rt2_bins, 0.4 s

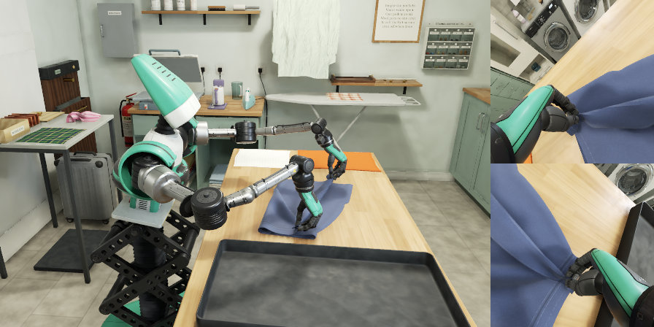R 570 -204 189, -45 7 -89, 88 -13 -45, 1, tips 16 41 125, 22 57 126, 5 57 125, -13 51 121, -28 53 109. L 726 184 203, -15 3 -99, -98 14 15, 0, tips 14 -42 125, 20 -56 127, 5 -54 126, -13 -47 121, -28 -48 109. Base. Camera 478 -1419 879, -7 93 -37, 100 8 0

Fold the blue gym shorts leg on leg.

0 139 126 123 129 141 128 255 128 128 128 128 128 128 128 128 128 128 128 128 128 128 128 146 126 117 126 119 128 255 128 128 128 128 128 128 128 128 128 128 128 128 128 128 128 128 128 128
